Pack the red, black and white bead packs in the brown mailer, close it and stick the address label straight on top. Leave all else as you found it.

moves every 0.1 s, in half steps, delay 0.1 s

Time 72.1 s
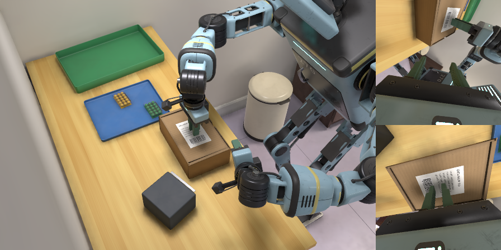C549 R502752459501600500455500589017e518705535 L531734429494547588478413545060e611715389

R500524500
R500516503
R500514500
hold
hold
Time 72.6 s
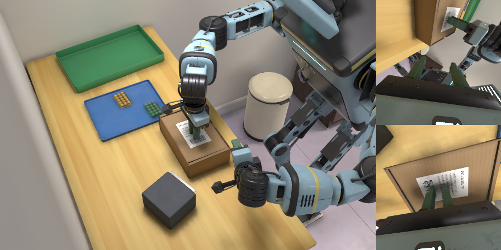C549 R502754459499600500455500589017e518707535 L531734429494547588478413545060e611715389

R502514501501500498500
hold
R502510501
R502490501
R500464503501500498509
R498444514
R498440530498500499524
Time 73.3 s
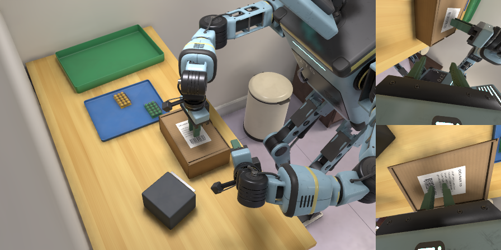C549 R502747460500600500455500589026e518703535 L531734429494547588478413545060e611715389

R496444551e476470553
R493446570500500500522
R494448579
R494446579501500498522e479464574
R494448579e489446575
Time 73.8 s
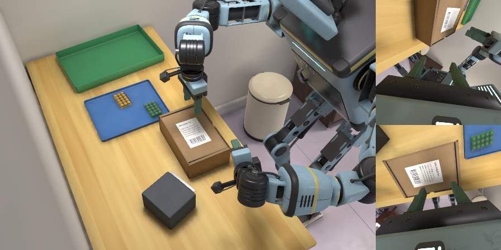C549 R500732478500600500455500589076e511696553 L531734429494547588478413545060e611715389

R494452571e494450569
R496474544e498476543
R498490514
hold
hold
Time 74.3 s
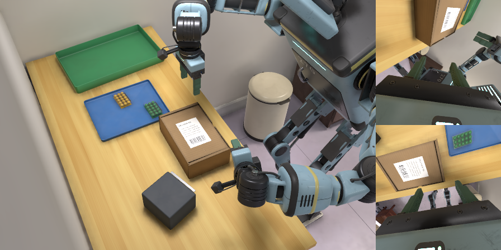C549 R499725488500600500455500589080e510689563 L531734429494547588478413545060e611715389

hold
hold
hold
hold
hold
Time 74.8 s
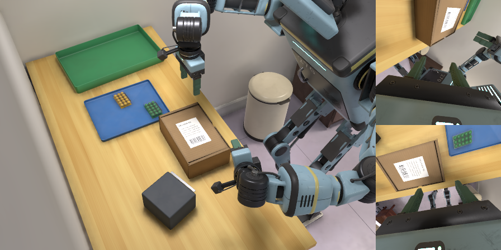C549 R499725488500600500455500589080e510689563 L531734429494547588478413545060e611715389

hold
hold
hold
hold
hold
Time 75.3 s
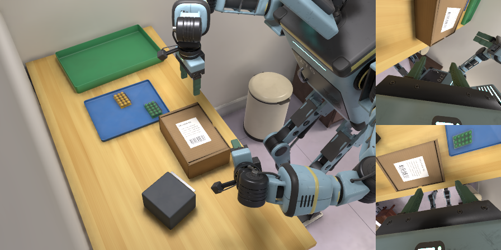C549 R499725488500600500455500589080e510689563 L531734429494547588478413545060e611715389

done
